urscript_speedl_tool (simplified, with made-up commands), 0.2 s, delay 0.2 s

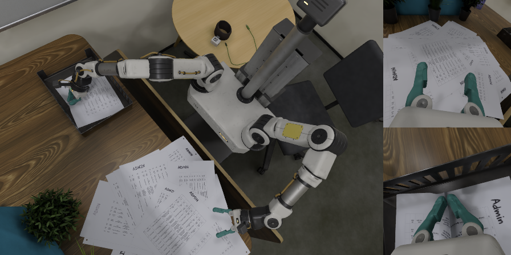R -336 1023 464, -44 82 -36, -64 0 77, 1. L 276 901 -32, -86 50 -10, -11 0 99, 72. Camera 1046, 18 92 34, 98 -19 0

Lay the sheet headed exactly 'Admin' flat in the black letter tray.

right: speedl(in_tool([-0.004, 0.000, 0.008, 0.00, 0.00, 0.00]), a=5)
right: rq_move(255)
left: speedl(in_tool([0.000, 0.000, 0.000, 0.00, 0.00, 0.00]), a=5)
left: rq_move(0)
